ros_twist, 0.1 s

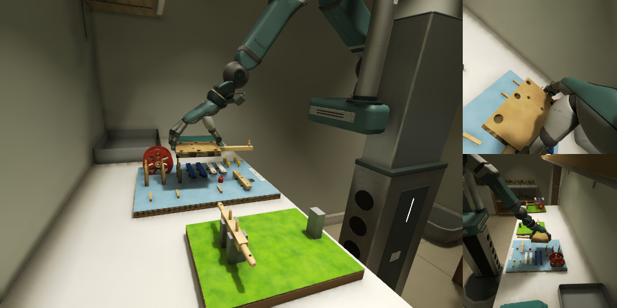R 126 594 136, -1 1 -100, 15 99 1, 96, tips 15 -22 117, 21 112 120, 4 112 121. Base. Camera -513 760 326, 87 -38 -30, -39 -92 5

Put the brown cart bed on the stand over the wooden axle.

twist: {linear: {x: 0.000, y: 0.000, z: 0.000}, angular: {x: 0.00, y: 0.00, z: 0.00}}
gripper: {position: 0.096}
thumb: {thumb_x: 0.000, thumb_y: 0.000, thumb_z: 0.000}
index: {index_x: 0.000, index_y: 0.000, index_z: 0.000}
middle: {middle_x: 0.000, middle_y: 0.000, middle_z: 0.000}
cmd_vel: {linear: {x: -0.033, y: 0.000}, angular: {z: 0.01}}
